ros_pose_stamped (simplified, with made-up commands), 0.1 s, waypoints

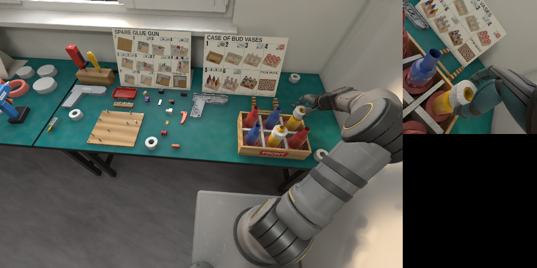R 544 -229 164, 1 -1 -100, 100 9 1, 52, tips 13 7 105, 18 71 106, 3 72 106. Base. Head 4 57. Camera 9 163 770, 54 4 -84, 7 -100 0
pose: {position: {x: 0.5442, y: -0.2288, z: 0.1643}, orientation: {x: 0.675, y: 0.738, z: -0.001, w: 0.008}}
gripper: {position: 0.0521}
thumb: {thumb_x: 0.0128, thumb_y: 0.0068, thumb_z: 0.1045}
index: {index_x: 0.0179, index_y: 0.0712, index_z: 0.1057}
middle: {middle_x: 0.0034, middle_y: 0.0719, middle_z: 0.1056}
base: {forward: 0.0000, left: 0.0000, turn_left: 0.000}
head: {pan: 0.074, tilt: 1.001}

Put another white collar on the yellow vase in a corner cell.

pose: {position: {x: 0.5442, y: -0.2287, z: 0.1519}, orientation: {x: 0.678, y: 0.735, z: 0.000, w: 0.001}}
gripper: {position: 0.0376}
thumb: {thumb_x: 0.0130, thumb_y: 0.0128, thumb_z: 0.1044}
index: {index_x: 0.0178, index_y: 0.0669, index_z: 0.1057}
middle: {middle_x: 0.0035, middle_y: 0.0699, middle_z: 0.1054}
base: {forward: -0.0007, left: 0.0002, turn_left: 0.000}
head: {pan: 0.061, tilt: 1.001}
